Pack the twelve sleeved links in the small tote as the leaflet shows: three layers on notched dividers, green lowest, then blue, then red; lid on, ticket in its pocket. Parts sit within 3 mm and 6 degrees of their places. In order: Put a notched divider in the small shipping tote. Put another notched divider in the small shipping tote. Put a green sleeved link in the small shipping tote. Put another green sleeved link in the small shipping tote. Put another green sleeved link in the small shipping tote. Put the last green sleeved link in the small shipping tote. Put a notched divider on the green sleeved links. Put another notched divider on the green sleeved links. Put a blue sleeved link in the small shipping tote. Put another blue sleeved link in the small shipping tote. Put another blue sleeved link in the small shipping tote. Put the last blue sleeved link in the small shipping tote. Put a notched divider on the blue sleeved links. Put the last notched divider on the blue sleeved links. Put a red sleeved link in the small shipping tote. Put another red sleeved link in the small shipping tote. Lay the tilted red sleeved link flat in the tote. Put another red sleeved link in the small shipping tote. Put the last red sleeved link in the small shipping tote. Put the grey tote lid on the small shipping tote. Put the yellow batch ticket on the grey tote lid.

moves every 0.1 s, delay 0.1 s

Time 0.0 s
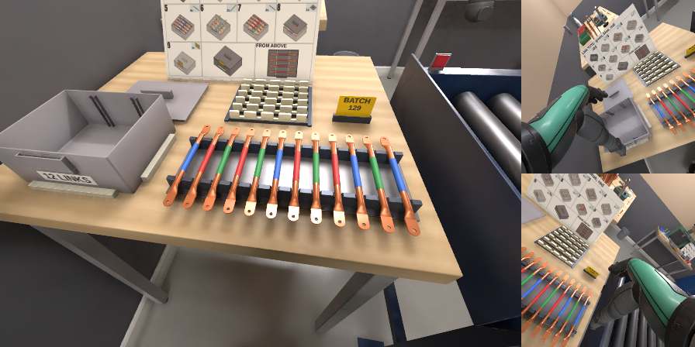C547 R540512316500600499512501599096t515488623i521606624m504606625r487607622l472604602e604499250 L438494313501600500488500401096t515512623i521394624m504394625r487393622l472396602e382503257 E507530

hold
R500497499 L500497499
R500491498e499501505 L500491498e501498505
R500483497501500500500e498498507 L500484497501500500500e502493507
R499477497e497491505 L500478497e502486505
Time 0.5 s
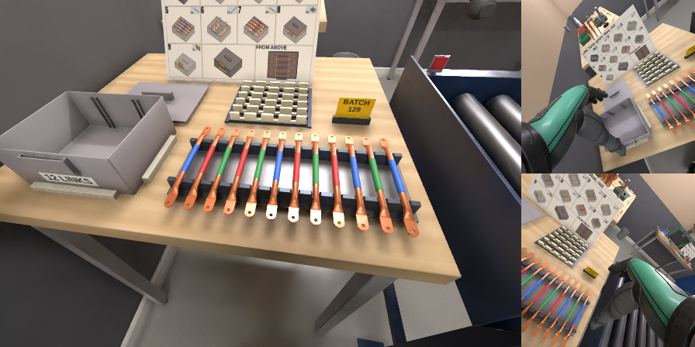C548 R543510316500600500511500599096t515488623i521606624m504606625r487607622l472604602e606501254 L441492312501600501489501401096t515512623i521394624m504394625r487393622l472396602e385504257 E507530

R499474497e495486503 L500474497e503481503
R499470499e493484503 L500470498500500500500e506478504
R501475500e494485502 L500474499e505480503
R500479501e496485500 L500479500e503482501
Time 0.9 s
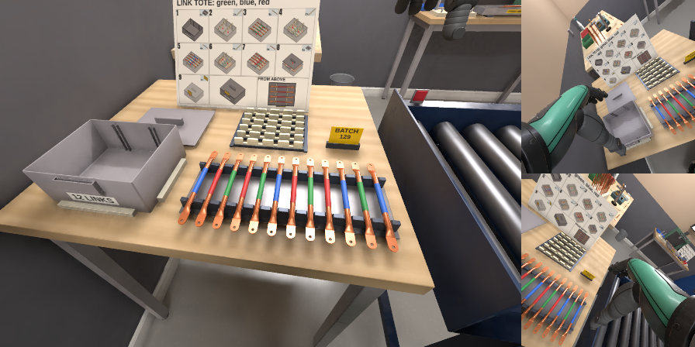C544 R543512321500600501512500599096t515488623i521606624m504606625r487607622l472604602e604508260 L441494318501600502489502401096t515512623i521394624m504394625r487393622l472396602e386509266 E507530

R500479500e497483498 L500479500e502481499
R500477500e496482498 L500478500e502480498
R500480499e496484498 L500479500e502481498
R500481500e496485498 L500481500e502483499
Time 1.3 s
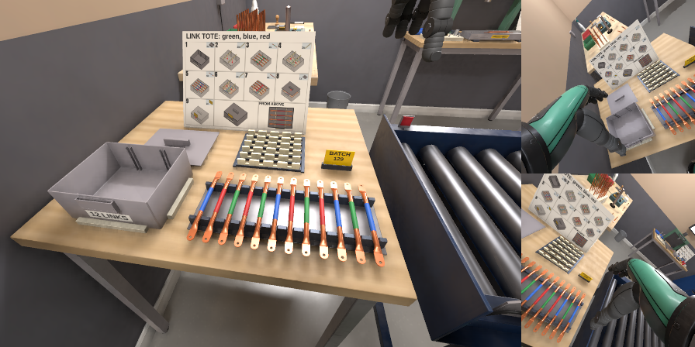C542 R544511327500600500511500599096t515488623i521606624m504606625r487607622l472604602e604508265 L442493323501600501489501401096t515512623i521394624m504394625r487393622l472396602e390508271 E507530

R500482501e497485498 L501482501e502483499
R500480501e496483498 L501480501e502482499
R500478500e496482498 L500478501e503480499
R500479500e495484499 L500479500e503481500
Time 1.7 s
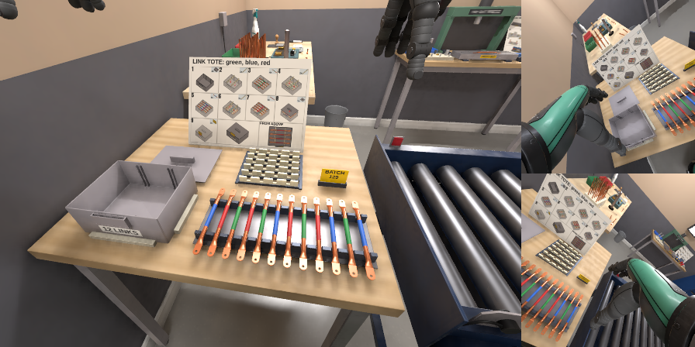C539 R544516330500600500512500599096t515488623i521606624m504606625r487607622l472604602e602514267 L443498327501600501488501401096t515512623i521394624m504394625r487393622l472396602e391513275 E507530

R500479501e495484499 L500479500e504482501
R500479501e494484500 L500478501e505482502
R500479501e494485501 L500479502e505482502
R500483501e494488501 L501482502e504484501
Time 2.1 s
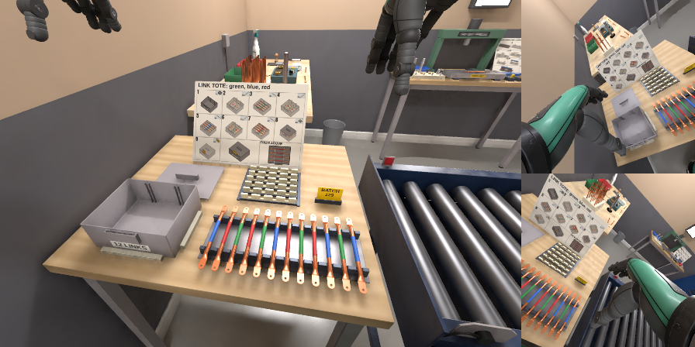C537 R545518337500600500511500599096t515488623i521606624m504606625r487607622l472604602e600519274 L443500333501600501489501401096t515512623i521394624m504394625r487393622l472396602e393517281 E507530

R500488502e495492501 L501488501499500500500e503488501
R500495501499500500500e495500503 L500495501e504498504
R500498501e495502504
hold
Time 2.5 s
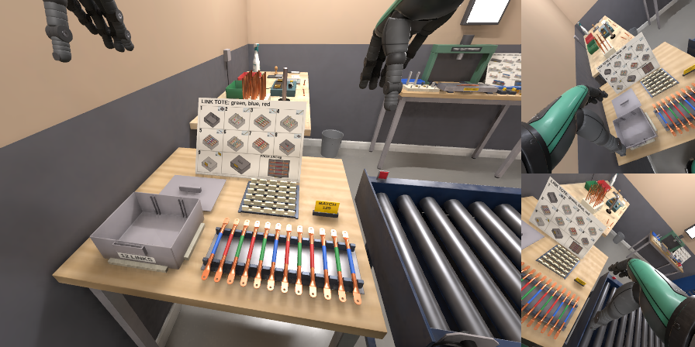C535 R546525335500600499511501599096t515488623i521606624m504606625r487607622l472604602e599527273 L444507331501600500489500401096t515512623i521394624m504394625r487393622l472396602e396524279 E507530

hold
hold
L500498499
hold
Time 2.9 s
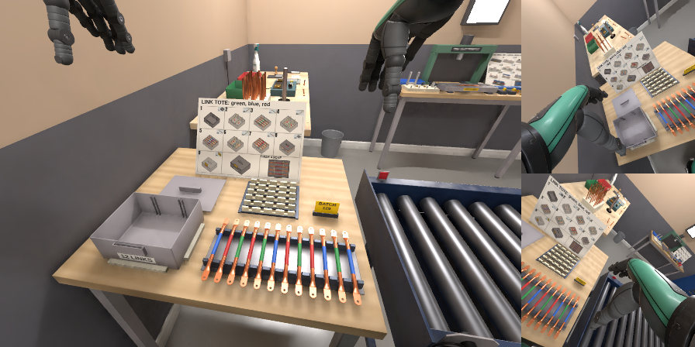C535 R546525335500600499511501599096t515488623i521606624m504606625r487607622l472604602e599527273 L444507331501600500489500401096t515512623i521394624m504394625r487393622l472396602e396524279 E507530

Ri499500500m500490500r500497501
Ri497500500m500466493r500476499l501488505
Ri495500500m501445471r501442481l504457504
Ri495500500m502450457r502439455l507437481
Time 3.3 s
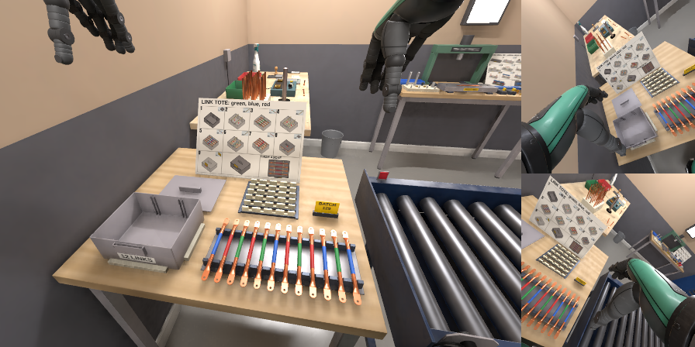C535 R546525335500600499511501599086t515488623i518605624m505572617r487579620l473589608e599527273 L444507332501600500489500401096t515512623i521394624m504394625r487393622l472396602e396524279 E507530

Rm502471461r503460449l506449456
Rm501491479l503476456
Rm501498492
Rm500500494l500500494
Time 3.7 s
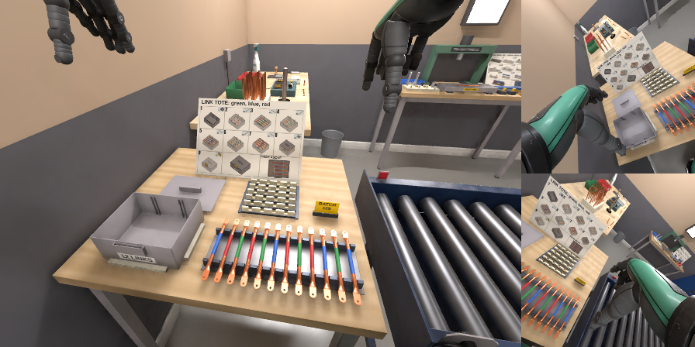C535 R546525335500600499511501599072t515488623i515605624m506544579r490539571l479538565e599527273 L444507332501600500489500401096t515512623i521394624m504394625r487393622l472396602e396524279 E507530

Rt500501500i500496501r500501496l500501496 Lt500499500i500501500m500501500r500501500l500501500
Rt500506502i500488502 L503503505501501499500t500494501i500506501m500507500r500507500l500505503
Rt500512501i500483501 L508508511502501497500t500489501i500511501m500512500r500512500l500508504e497504498
Rt500515501i500486501 L512512516503502495500t500485501i500514501m500512500r500512500e496504497
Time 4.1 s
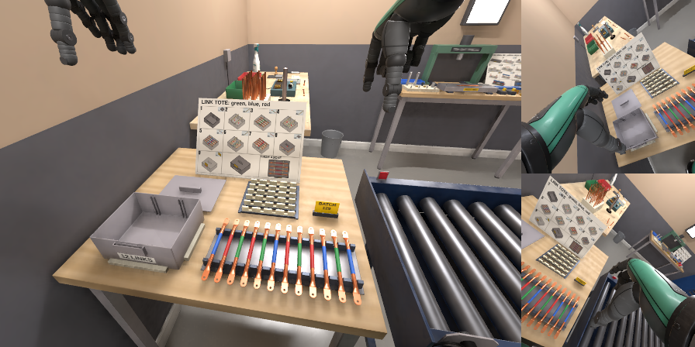C535 R546525335500600499511501599061t515493624i515594626m506544574r490540566l478539559e599527273 L446508334502600501488502401091t515506624i521401625m504400625r488400622l472400605e395525279 E507530

Ri500489500 L513512518504502495500t500487500i500512500m500512500r500512500l501507503
Rt500510500i500488500 L516516523506502493500t500488500i500511500m500512500r500512500l500506503
Rt500512500i500489500 L522522529507503491500t500487500i500511500m500512500r500512500l500510503
Rt500512500i500489500 L527528533508504488500t500486500i500512500m500512500r500512500l500514502
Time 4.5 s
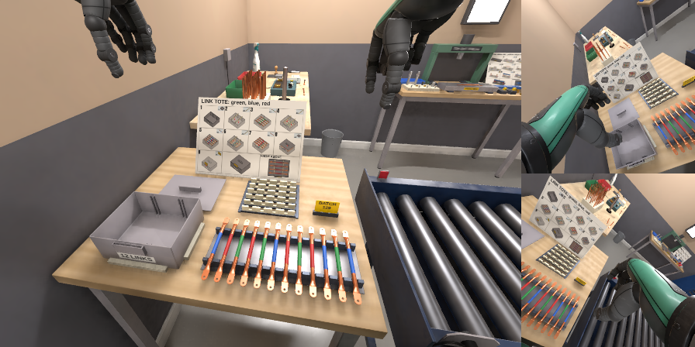C535 R546524335500600500511501599038t515508625i515579626m506544574r490540566l478539559e599527273 L453514343512599508485510402059t515490624i521416626m504415625r488415622l472409608e395529279 E507530

R500500500t500510500i500488500 L529531534509504487500t500488500i500512500m500512500r500512500l500514501
Rt500509500i500488500 L529533533510504485500t500491500i500512500m500512500r500512500l500511500
Rt500509500i500488500 L530534531510504484500t500491500i500512500m500512500r500512500l500510500
Rt500510500i500494500 L529535527510504483500t500492500i500506500m500505500r500505500l500510500
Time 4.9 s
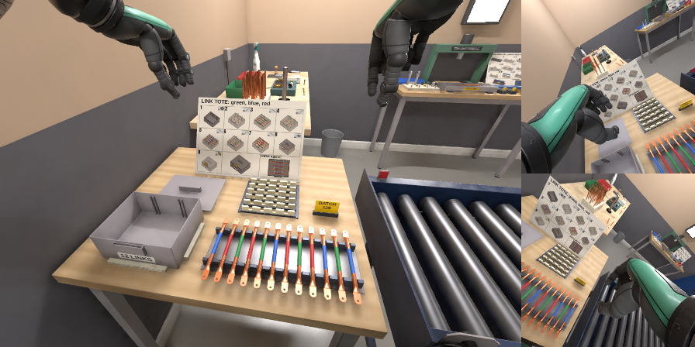C535 R546524335500600499511501599021t515519625i515567626m506544574r490540566l478539559e599527273 L463525356528594518483523404035t515478624i521429626m504428625r488428622l472424609e394536280 E507530

Rt500511500i500496500 L529535523510504483500t500497500i500504500m500505500r500505500l500504500
Rt500505499i501493498 L526534518511504482500t500497500i500502500l500504500
Rt500501500i500499500 L524532514511504482500t500497499i500504499
Rt500503500 L521531508510503482500t499500500i500501500l500501500
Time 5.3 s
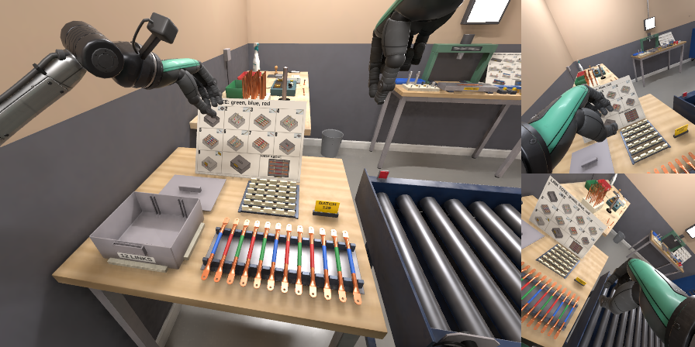C535 R546524335500600499511501599007t515529624i516559625m506544574r490540566l478539559e599527273 L475538365550582528485540409023t515473625i521435626m504434625r488434622l472431610e393547278 E507530

Rt501510498i501493498m500500499r500500499l501500499 L518530504510502482500t500499500l500501500
Rt500501500i500501500l501500500 L515529500509502482500
Rt500501500m500500501r500500501 L513527496509502482500
Rt499498501m500500501r500500501 L510525491509502482500
